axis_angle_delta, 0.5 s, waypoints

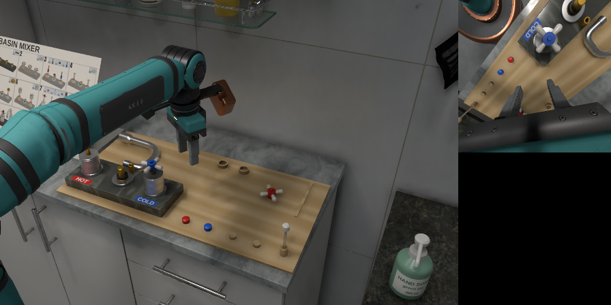R 549 -151 152, 0 1 -100, 74 67 1, 50. Base. Camera -285 -425 779, 80 17 -58, 20 -98 -1

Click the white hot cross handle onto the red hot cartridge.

position: 4.2 -19.3 -7.9; rotation: -0.02 0.00 1.00 23.5
base: 0.0 0.0 0.0
